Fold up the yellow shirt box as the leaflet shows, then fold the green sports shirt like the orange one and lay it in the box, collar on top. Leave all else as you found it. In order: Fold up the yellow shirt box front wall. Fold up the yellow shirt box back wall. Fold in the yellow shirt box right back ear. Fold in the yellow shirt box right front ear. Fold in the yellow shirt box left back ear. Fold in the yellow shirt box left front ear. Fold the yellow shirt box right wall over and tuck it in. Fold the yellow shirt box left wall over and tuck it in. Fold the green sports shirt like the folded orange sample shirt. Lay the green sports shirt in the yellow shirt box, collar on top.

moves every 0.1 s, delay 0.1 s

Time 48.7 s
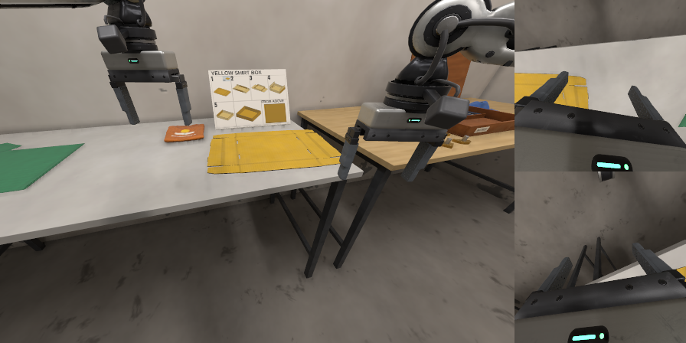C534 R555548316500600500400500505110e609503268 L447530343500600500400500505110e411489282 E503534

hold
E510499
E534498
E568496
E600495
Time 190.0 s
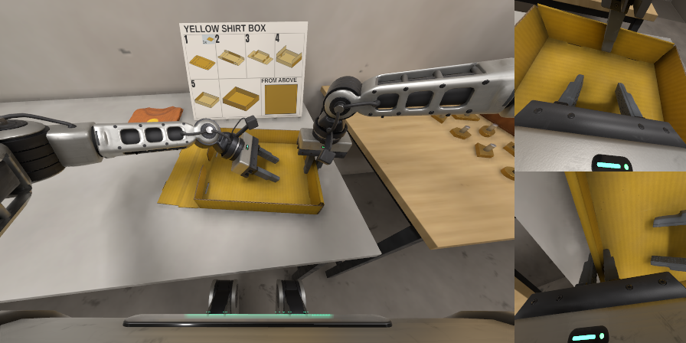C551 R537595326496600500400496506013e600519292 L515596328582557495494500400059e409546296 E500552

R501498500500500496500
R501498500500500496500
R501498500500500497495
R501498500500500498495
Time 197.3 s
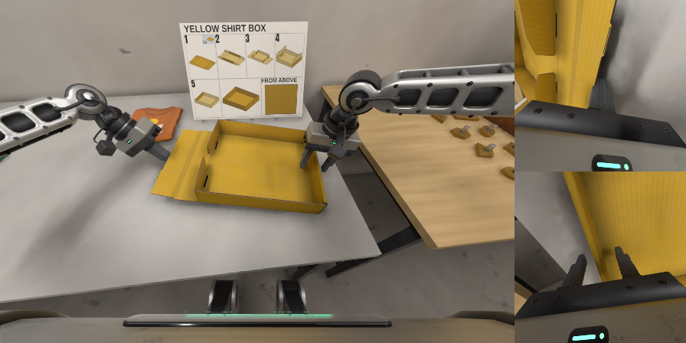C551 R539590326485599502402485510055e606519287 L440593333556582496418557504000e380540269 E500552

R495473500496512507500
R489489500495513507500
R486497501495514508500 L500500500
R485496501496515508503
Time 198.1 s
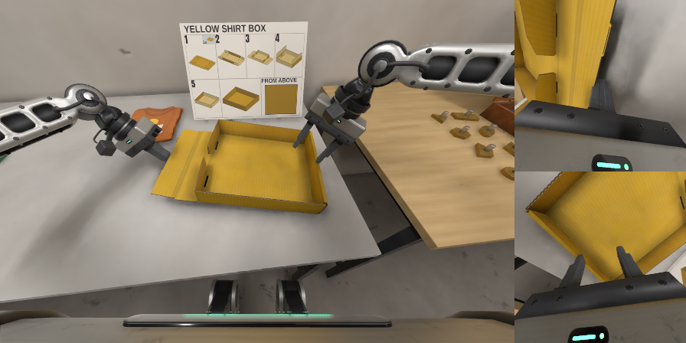C551 R530577327463593500420468551058e608517284 L440593333556582496418557504000e380540269 E500552

R485497501495514508500
R484498501495514508503
R481501501494513508500e496501504
R479503501492512508500
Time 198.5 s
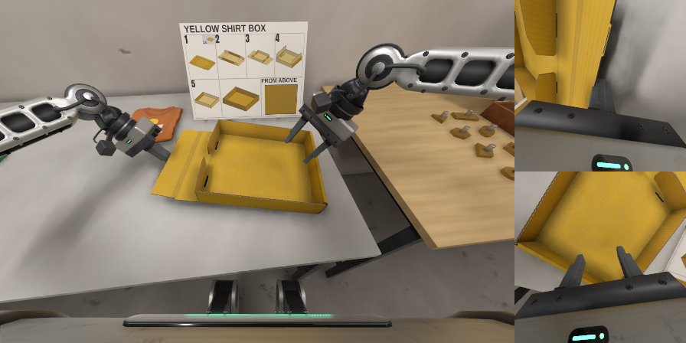C551 R524576327453588502437464569060e608519285 L440593333556582496418557504000e380540269 E500552

R479504502491512508500
R479505501491512509500
R479505501492512509500
R479505502492512508500
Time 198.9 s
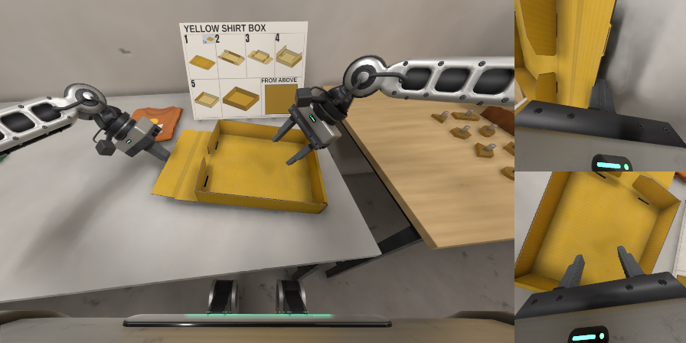C551 R514577328442582501455468584061e605521288 L440593333556582496418557504000e380540269 E500552

R479505502492512508500
R479505501492512509500
R479505501491512509500
R479505502491512509500
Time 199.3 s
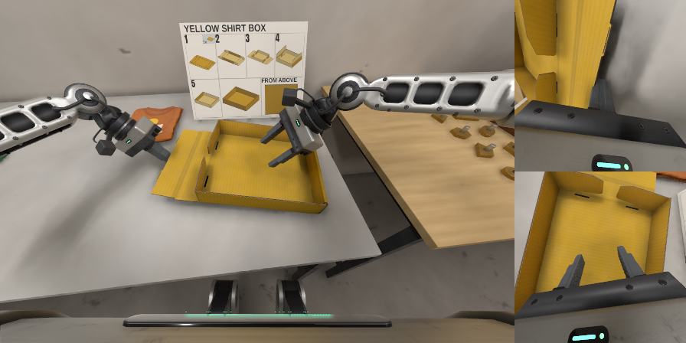C551 R505580328433574503476475594061e602524290 L440593333556582496418557504000e380540269 E500552

R480508502491511508500
R481512501490510508500
R483513501490509508500
R484513501491508508500
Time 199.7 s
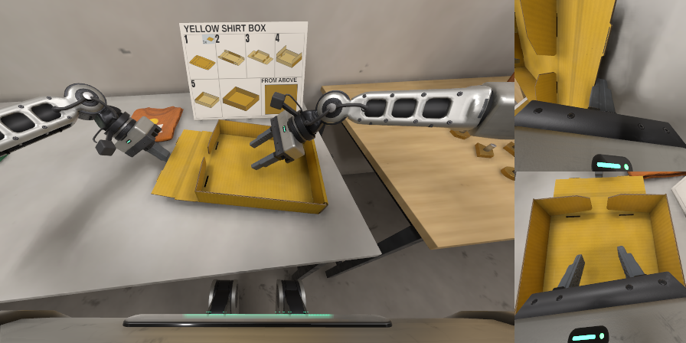C551 R496583329424565504495487599061e599529293 L440593333556582496418557504000e380540269 E500552

R487511501493507506500
R490508500494505505500e494507503
R495504500e498503501
R499501500499501501500
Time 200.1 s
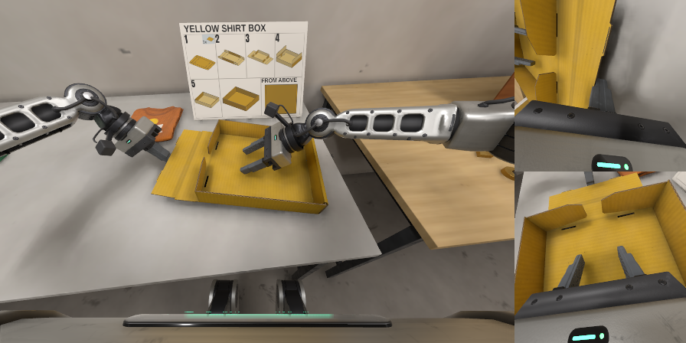C551 R490588329419558505506499600061e596535295 L440593333556582496418557504000e380540269 E500552

hold
hold
R500503500
R500507500 L501500500
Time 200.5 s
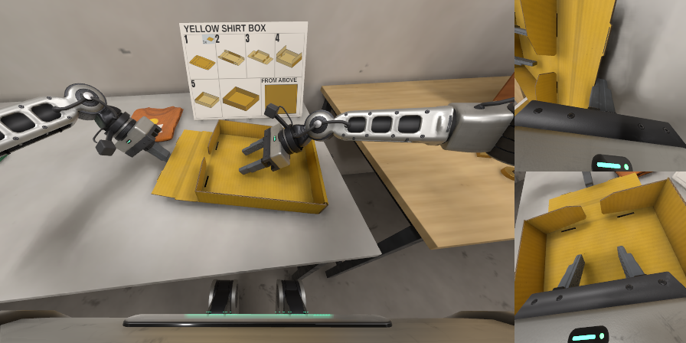C551 R490588330418557505506500600061e596535295 L440593333556582496418557504000e380540269 E500552

R500508500 L502500500
R500508500 L502500500
R500508500 L502500500
R500508500
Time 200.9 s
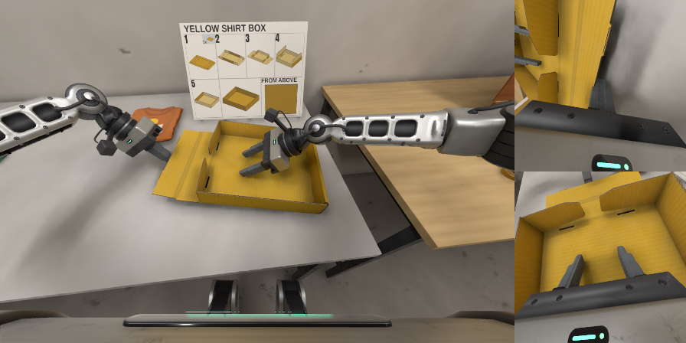C551 R490591330418557505506500600061e595538295 L440593333556582496418557504000e380540269 E500552

R500508500 L502500500
R500509500
R500509500 L502500500
R500508499
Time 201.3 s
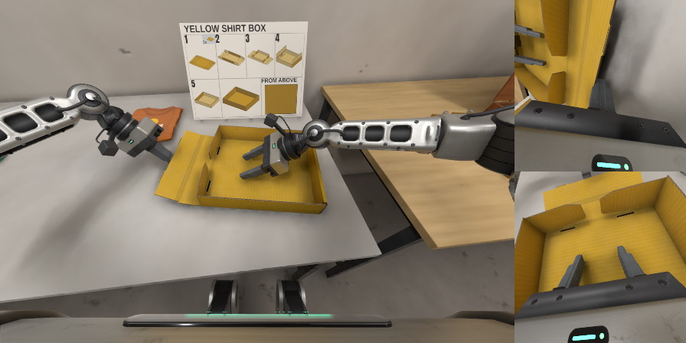C551 R489595330418557505506500600061e595540295 L441593333556582496418557504000e380540270 E500552

R501506500 L501499500
R501504500
hold
hold
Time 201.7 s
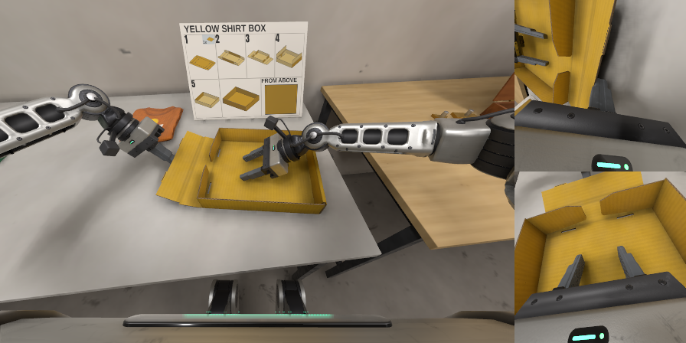C551 R489596330418557505506500600061e595541295 L441593333556583496418556504000e380541270 E500552

R501505499
R501506499
R501507499
R501508500
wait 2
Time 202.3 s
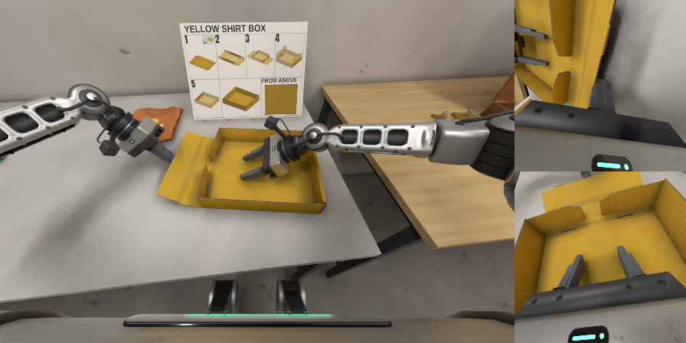C551 R489596330417556506507500600061e595542294 L441593333556583496418557504000e380541270 E500552

hold
R501509498
hold
L500500500
R502509499
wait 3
L503494499501500502500
L507487499501501504500
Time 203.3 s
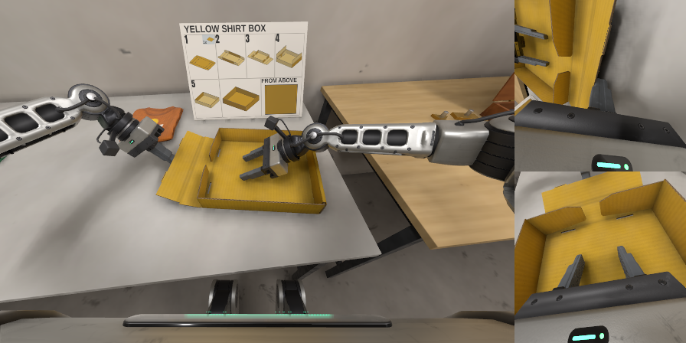C551 R489596330417556506507500600061e595542294 L441593333556582496418557504000e380541270 E500552

L510483499501501506500
L512482499501500507500
L513482499500500508500
L515482499500500508500
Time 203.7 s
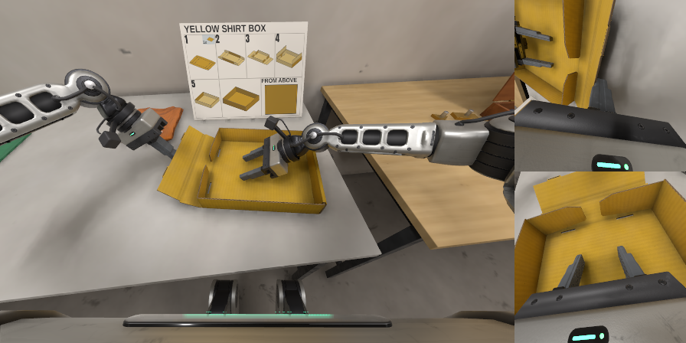C551 R489596330417556506507500600061e595542294 L445586332549587498413549505000e381538272 E500552

L517483500500500509500
L517484500500500509500
L519487500500500507500e511490516
L520489500501500505500
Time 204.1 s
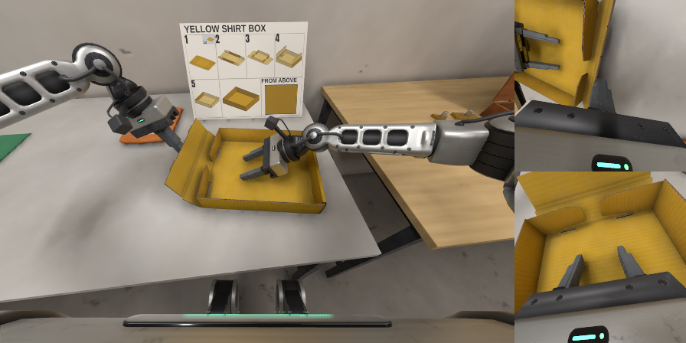C551 R489596330417556506507500600061e595542294 L451579332537593497407537505000e385535278 E500552

L523492500
L524496500500500500510
L524501500500500499507
L522504499
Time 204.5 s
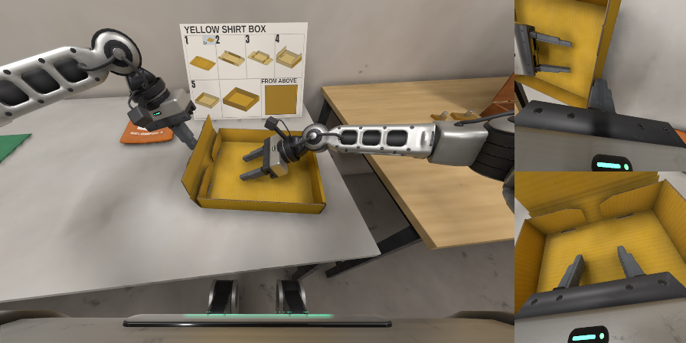C551 R489596330417556506507500600061e595542294 L461576331532595498406532505005e390533285 E500552

L513504499
L505503500499501500500
L501502500
hold
